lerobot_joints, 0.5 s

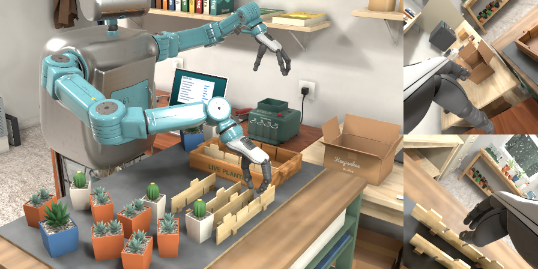R joints 83 25 -73 72 41 -69 55, 687 -164 101, 8 -1 -100, 99 -10 8, 15, tips 15 32 125, 21 62 126, 4 62 126. L joints 93 81 -60 114 80 -82 31, 468 400 264, 0 0 -100, -100 0 0, 96, tips 15 12 123, 21 -106 124, 4 -106 125. Torso joints 295. Base. Camera 1147 -1203 695, -48 79 -37, 85 52 1
{"right_j1.pos": 83.1, "right_j2.pos": 24.6, "right_j3.pos": -73.4, "right_j4.pos": 71.5, "right_j5.pos": 40.7, "right_j6.pos": -69.2, "right_j7.pos": 55.0, "right_grip.pos": 16, "right_thumb_x.pos": 15.1, "right_thumb_y.pos": 31.5, "right_thumb_z.pos": 124.8, "right_index_x.pos": 21.4, "right_index_y.pos": 61.7, "right_index_z.pos": 125.6, "right_middle_x.pos": 4.2, "right_middle_y.pos": 61.9, "right_middle_z.pos": 125.7, "left_j1.pos": 93.1, "left_j2.pos": 81.5, "left_j3.pos": -59.6, "left_j4.pos": 114.0, "left_j5.pos": 80.1, "left_j6.pos": -82.3, "left_j7.pos": 31.5, "left_grip.pos": 100, "left_thumb_x.pos": 15.2, "left_thumb_y.pos": 12.0, "left_thumb_z.pos": 123.1, "left_index_x.pos": 21.2, "left_index_y.pos": -105.7, "left_index_z.pos": 124.2, "left_middle_x.pos": 4.1, "left_middle_y.pos": -106.2, "left_middle_z.pos": 125.3, "t1.pos": 294.7, "forward.pos": 0.0, "left.pos": 0.0, "turn_left.pos": 0.0}

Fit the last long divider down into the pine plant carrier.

{"right_j1.pos": 78.6, "right_j2.pos": 23.9, "right_j3.pos": -74.2, "right_j4.pos": 69.4, "right_j5.pos": 36.9, "right_j6.pos": -64.5, "right_j7.pos": 56.7, "right_grip.pos": 14, "right_thumb_x.pos": 15.1, "right_thumb_y.pos": 32.5, "right_thumb_z.pos": 124.8, "right_index_x.pos": 21.4, "right_index_y.pos": 60.8, "right_index_z.pos": 125.6, "right_middle_x.pos": 4.2, "right_middle_y.pos": 61.1, "right_middle_z.pos": 125.7, "left_j1.pos": 93.1, "left_j2.pos": 81.5, "left_j3.pos": -59.6, "left_j4.pos": 114.0, "left_j5.pos": 80.1, "left_j6.pos": -82.3, "left_j7.pos": 31.5, "left_grip.pos": 100, "left_thumb_x.pos": 15.2, "left_thumb_y.pos": 12.0, "left_thumb_z.pos": 123.1, "left_index_x.pos": 21.2, "left_index_y.pos": -105.7, "left_index_z.pos": 124.2, "left_middle_x.pos": 4.1, "left_middle_y.pos": -106.2, "left_middle_z.pos": 125.3, "t1.pos": 294.6, "forward.pos": 0.0, "left.pos": 0.0, "turn_left.pos": 0.0}
